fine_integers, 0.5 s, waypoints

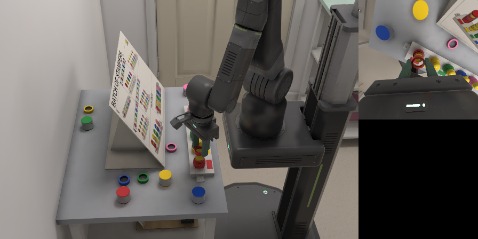R 276 132 90, 0 0 -100, 55 -84 0, 35. Base. Camera 385 1047 1013, -4 -75 -66, -100 5 0
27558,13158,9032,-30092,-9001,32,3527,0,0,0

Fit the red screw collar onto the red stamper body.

27532,13030,7337,-30092,-8992,23,2876,-10,15,0
